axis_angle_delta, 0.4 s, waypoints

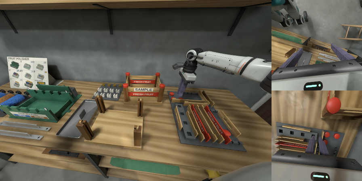R 509 -481 133, 0 1 -100, 90 -44 -1, 19. L 381 381 298, 0 0 -100, 0 100 0, 128. Base. Camera 152 -29 526, 75 -27 -60, -34 -94 0

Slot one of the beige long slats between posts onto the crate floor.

right position: 0.0 -8.7 -5.2; rotation: -0.85 -0.51 -0.12 0.4
left position: 0.0 0.0 0.0
